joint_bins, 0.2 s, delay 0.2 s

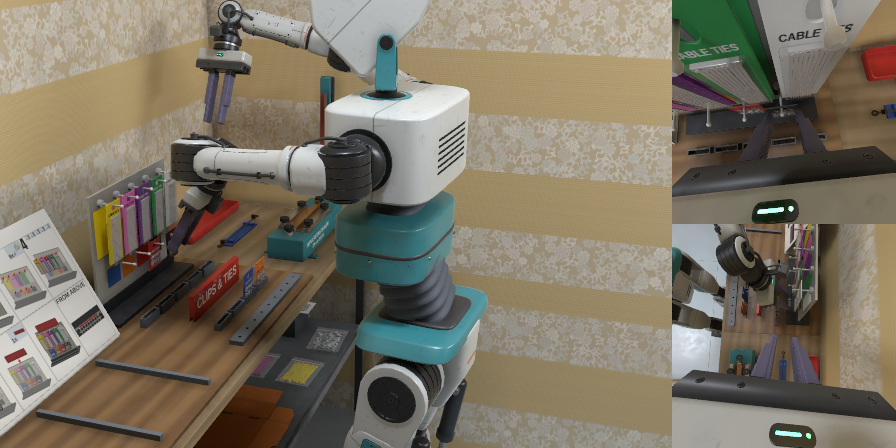R joints 113 26 -104 41 -51 98 -73, 598 -206 1166, -2 41 -91, 100 3 0, 26. L joints 87 2 -102 74 60 -74 88, 593 -21 906, 49 7 -87, 14 -99 0, 41. Torso joints 395. Base. Camera -508 1488 1623, 39 -85 -34, -91 -42 1

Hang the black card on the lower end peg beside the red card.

128 128 128 128 128 128 128 51 127 128 128 125 128 129 126 79 128 128 128 128
